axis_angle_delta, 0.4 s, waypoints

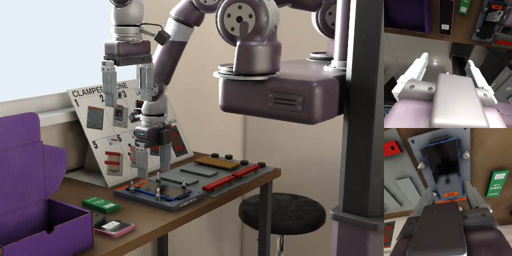R 434 66 69, 0 0 -100, -3 100 0, 78. L 310 270 303, 0 0 -100, 0 -100 0, 94. Base. Camera -544 1087 497, 62 -75 -22, -77 -64 0

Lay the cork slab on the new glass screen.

right position: 0.4 -5.9 0.8; rotation: -0.01 0.01 -1.00 31.9
left position: 0.0 0.0 0.0; rotation: 0.99 0.15 0.03 0.1
base: 0.0 0.0 0.0
